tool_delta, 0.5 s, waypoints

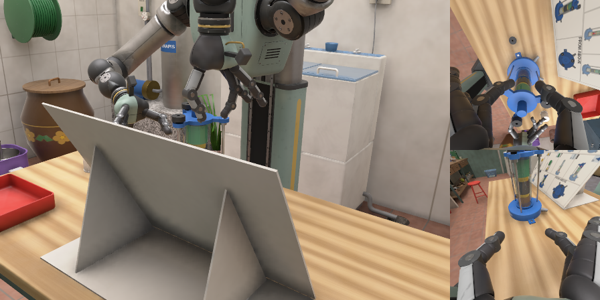R -179 344 1019, 57 35 -74, -79 0 -61, 70, tips 0 -45 145, 23 101 130, 0 43 147, -23 102 129. L -17 224 799, 0 100 0, -83 0 -56, 34, tips 0 27 144, 23 -102 129, 0 -25 146, -23 -101 131. Camera 438, 1 35 94, 100 -2 0

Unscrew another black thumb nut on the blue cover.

R500500500500500500500t500500500i500502499m500500500r500500500 L429503459501500537499t500500500i500500500m500501500r500498498
